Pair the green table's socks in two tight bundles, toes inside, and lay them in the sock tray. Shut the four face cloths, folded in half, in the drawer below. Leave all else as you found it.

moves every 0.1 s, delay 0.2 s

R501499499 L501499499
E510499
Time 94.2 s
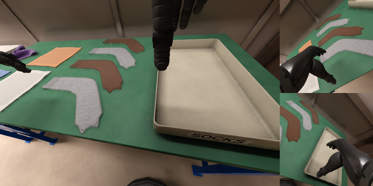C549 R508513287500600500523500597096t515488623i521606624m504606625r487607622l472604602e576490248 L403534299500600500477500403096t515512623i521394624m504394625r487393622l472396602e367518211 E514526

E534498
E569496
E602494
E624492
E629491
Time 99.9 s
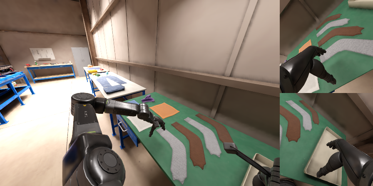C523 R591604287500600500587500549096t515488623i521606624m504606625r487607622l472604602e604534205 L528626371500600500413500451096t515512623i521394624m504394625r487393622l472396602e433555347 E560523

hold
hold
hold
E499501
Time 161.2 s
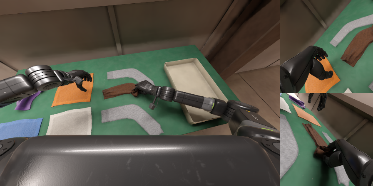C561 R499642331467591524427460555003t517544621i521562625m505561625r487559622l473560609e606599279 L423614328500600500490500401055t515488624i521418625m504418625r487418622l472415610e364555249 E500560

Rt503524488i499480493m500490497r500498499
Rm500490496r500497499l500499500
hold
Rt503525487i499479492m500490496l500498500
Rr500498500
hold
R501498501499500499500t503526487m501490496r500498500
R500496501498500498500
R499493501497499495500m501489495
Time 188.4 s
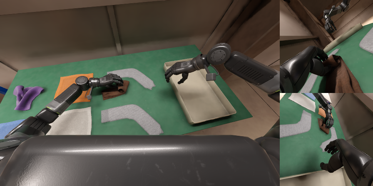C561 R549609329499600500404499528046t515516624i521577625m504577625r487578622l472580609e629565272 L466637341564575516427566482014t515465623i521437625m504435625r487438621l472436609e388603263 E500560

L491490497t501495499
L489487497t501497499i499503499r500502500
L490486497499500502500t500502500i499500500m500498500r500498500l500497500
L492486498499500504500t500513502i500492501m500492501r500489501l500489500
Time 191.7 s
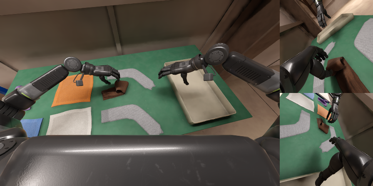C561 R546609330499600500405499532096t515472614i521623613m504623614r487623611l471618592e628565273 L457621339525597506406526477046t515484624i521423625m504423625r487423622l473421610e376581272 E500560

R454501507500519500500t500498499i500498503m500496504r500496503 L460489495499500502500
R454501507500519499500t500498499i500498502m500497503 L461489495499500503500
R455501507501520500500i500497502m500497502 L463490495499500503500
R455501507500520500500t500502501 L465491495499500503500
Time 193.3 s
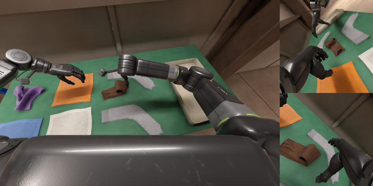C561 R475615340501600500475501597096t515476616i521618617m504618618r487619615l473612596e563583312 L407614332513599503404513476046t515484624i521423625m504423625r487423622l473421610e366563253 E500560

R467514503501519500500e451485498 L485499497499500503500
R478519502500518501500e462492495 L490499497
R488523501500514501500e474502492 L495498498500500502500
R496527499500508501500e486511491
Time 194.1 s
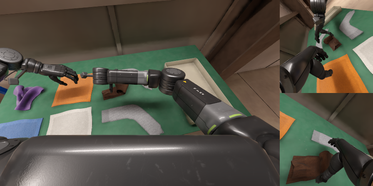C561 R458631342501600500511500599096t515476616i521618617m504618618r487619615l473613596e535582310 L398614331508600502403509476046t515484624i521423625m504423625r487423622l473421610e365560252 E500560

hold
hold
Rl499503498
hold
R503499500
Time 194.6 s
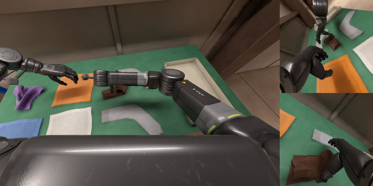C561 R458633342501600500510500599096t515476616i521618617m504618618r487619615l473613596e535583309 L398614331508600502403509476046t515484624i521423625m504423625r487423622l473421610e365560252 E500560

hold
hold
hold
R501502500
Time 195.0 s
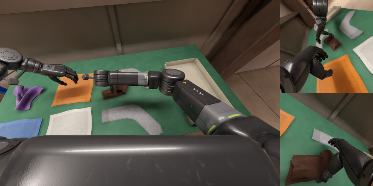C561 R458633342501600500510500599096t515476616i521618617m504618618r487619615l472616594e535583309 L398614331508600502403509476046t515484624i521423625m504423625r487423622l473421610e365560252 E500560

R501505500501501500500
R501509501503501500500
R500512501504500500500
R500513502505500500500
R500513502504500500500
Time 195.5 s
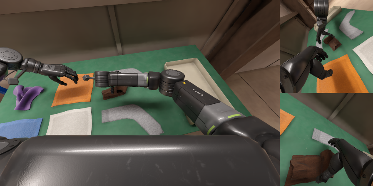C561 R458635343501600501511498599096t515476616i521618617m504618618r487619615l472616594e535584309 L398614331508600502403509476046t515484624i521423625m504423625r487423622l473421610e365560252 E500560

R500511502504500500500
R500509501
hold
hold
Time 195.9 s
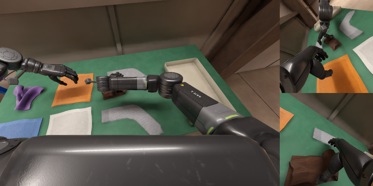C561 R458640344501600507511493599096t515476616i521618617m504618618r487619615l472616594e534586307 L398614331508600502403509476046t515484624i521423625m504423625r487423622l473421610e365560252 E500560

hold
hold
R502500500
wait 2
R501500499
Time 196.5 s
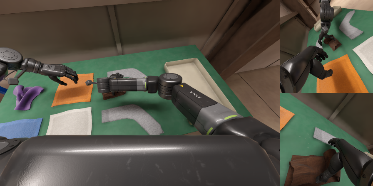C561 R458642344501600508511492599096t515476616i521618617m504618618r487619615l472616594e534587307 L398614331508600502403509476046t515484624i521423625m504423625r487423622l473421610e365560252 E500560

R501501499
hold
R500500500
R500500500
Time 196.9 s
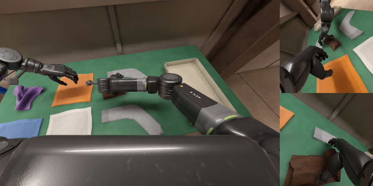C561 R458642344501600508511492599096t515476616i521618617m504618618r487619615l472616594e534587307 L398614331508600502403509476046t515484624i521423625m504423625r487423622l473421610e365560252 E500560

hold
R501501499
hold
hold
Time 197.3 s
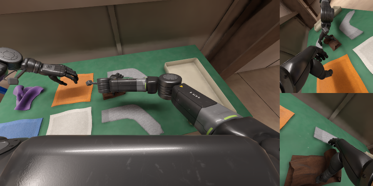C561 R458643344501600508511492599096t515476616i521618617m504618618r487619615l472616594e534587306 L398614331508600502403509476046t515484624i521423625m504423625r487423622l473421610e365560252 E500560

hold
Rt500501501i500498501m500498502r500498501l500498502
R501499498t500503501m500500501r500494504l500494505
Rt500508503i500495502m500499500
R501500497t500504502i500497502m500497502r500498501l500498501
R501500497t500504502i500498501m500497501r500498501l500498501
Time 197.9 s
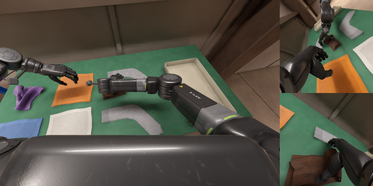C561 R458643344501600508511492599096t515476616i521616618m504617619r487616616l472613596e534587306 L398614331508600502403509476046t515484624i521423625m504423625r487423622l473421610e365560252 E500560

R501500496t500497499i500501500m500499501l500499500
R501500496t500502502i500496503m500496503r500497502l500498502
R501500496
R501500497t500503502i500494504m500495503r500496502l500497503
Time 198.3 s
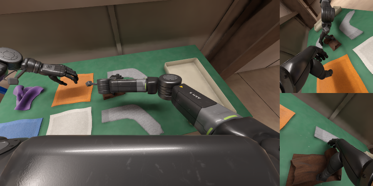C561 R457643343501600508511492599096t515480618i521613619m504615620r487613618l472609599e534588306 L398614331508600502403509476046t515484624i521423625m504423625r487423622l473421610e365560252 E500560

R501501496t500504502i500496502m500495502
R501501496t499506502i500495502m500498500r500495502l500496503
R501500496501500500500t500517505i500491503m500496501r500495501l500496502
R501501496t500504502i500497501m500496502
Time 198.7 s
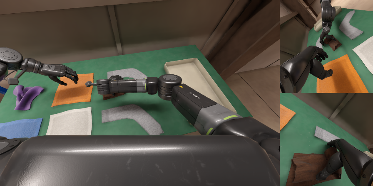C561 R457643342501600507511493599096t516482620i521608623m504609624r487609621l472606601e534588306 L398614331508600502403509476046t515484624i521423625m504423625r487423622l473421610e365560252 E500560

R501501497t500503502
R501502498t500502501i500501500m500497501r500497500l500501500
R501501497t500503501m500496500r500498500
R501501496t500505501i500498500m500496500r500496500l499500500
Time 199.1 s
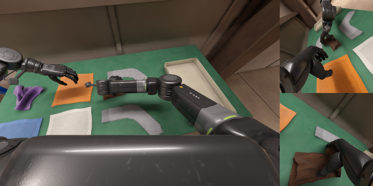C561 R457642341501600507511492599096t515488623i521601626m504605625r488604622l473599605e534588306 L398614331508600502403509476046t515484624i521423625m504423625r487423622l473421610e365560252 E500560

R501501495t500505501m500501500
R501501496t500517503i500494501m500496500r500496500l500497502
R501501496t501531502i500487502m500492500r500496500
R501501497t501540500i500482502m500489500
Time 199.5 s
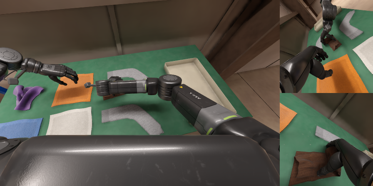C561 R457642340501600507511493599094t515492624i521599626m504602626r488600622l472600605e534588306 L398614331508600502403509476046t515484624i521423625m504423625r487423622l473421610e365560252 E500560

R501501498t502533497i500485500m500491500r500497500l500498501
R501501498t501514497i500493499m500494500r500495500l500497501
Rt501507495i500488496m500484498r500490500l500492502
Rt500502498i500487497m500480499r500486500l500487502
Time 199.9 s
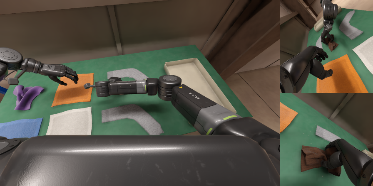C561 R457642339501600508511492599042t516529625i521581628m504591626r488595622l472595607e534588306 L398614331508600502403509476046t515484624i521423625m504423625r487423622l473421610e365560252 E500560

Rt499492501i500495499m500487500r500484500l500485501
Rt499488503i500502501m500496501r500483500l500484500
Rt499491502i500503501m500499501r500486500l500487500
hold
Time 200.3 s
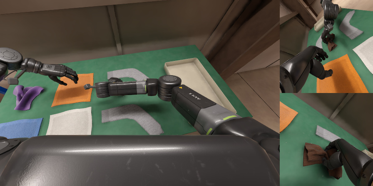C561 R457642338501600508511492599023t516532622i521569625m504572625r488580622l472581609e534589306 L398614331508600502403509476046t515484624i521423625m504423625r487423622l473421610e365560252 E500560

hold
Rt500493501i500504500m500504500r500509500l500509500
Rt500486500i500509500m500510500r500511500l501512500
Rt500478499i500514499m500514499r500516500l500518500
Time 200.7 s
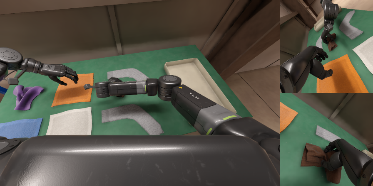C561 R457642338501600508511492599032t515524624i521572626m504571626r488566622l472569609e534589306 L398614331508600502403509476046t515484624i521423625m504423625r487423622l473421610e365560252 E500560

Rt500473498i500516500m500516500r500515500l500516498
Rt500490499i500499500m500499500r500502500l500500499
R501500498t500494499i500499500m500499500r500502500l500498500
Rt500492499i500506500m500506500r500509500l500506498
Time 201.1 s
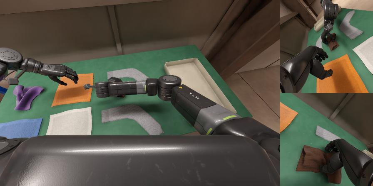C561 R457642338501600508511492599068t515504624i521586625m504586625r488584622l472590609e534589306 L398614331508600502403509476046t515484624i521423625m504423625r487423622l473421610e365560252 E500560

R501500497t500487499i500514500m500514500r500514500l500513496
R501500497t499496500i500504500m500505500r500504499l501502500
R501500496t500496499i500504499m500504499r500504499l500503499
Rt500498500i500505500m500505500r500505500l499505498
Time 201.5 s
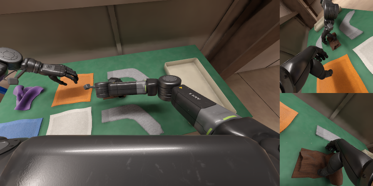C561 R457642338501600508511492599086t515492623i521593626m504593626r488593622l472595607e534589306 L398614331508600502403509476046t515484624i521423625m504423625r487423622l473421610e365560252 E500560

R501500497t500497500i500507500m500507500r500507500l499507497
R501499497m500504500
Rt500501501
Rt500502501
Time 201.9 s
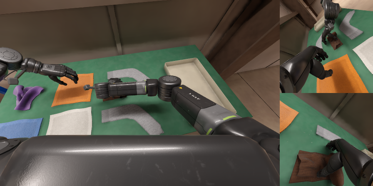C561 R457642337501600508511492599096t515488623i521600626m504599626r488599622l472599605e534589305 L398614331508600502403509476046t515484624i521423625m504423625r487423622l473421610e365560252 E500560

Rt500503501
Rt500504501
Rt500504501
Rt500504501
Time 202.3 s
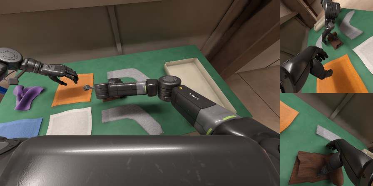C561 R457642336501600508511492599096t515489623i521600626m504600625r488601621l472600605e534589305 L398614331508600502403509476046t515484624i521423625m504423625r487423622l473421610e365560252 E500560

Rt500504501
Rt501504501
Rt501503501i500501500m500502500r500502500l500502499
R501494500t501496499i500507498m500507499r500507499l500506497
R501485501t501494498i500508497m500508498r500508499l500506496
R500473501t501493497r500506499
R501464501501500500500t500496498l500504498
